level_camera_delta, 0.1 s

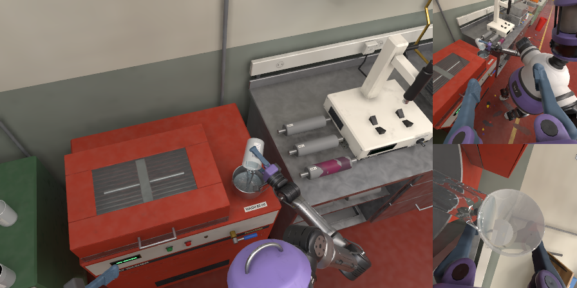R 170 1158 728, -62 -5 79, -2 -100 -8, 80. L -167 722 137, 70 47 54, 71 -40 -58, 100. Camera 1314, 1 83 56, 100 -2 0

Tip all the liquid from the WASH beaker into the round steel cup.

R498490493515500497494 L500500500
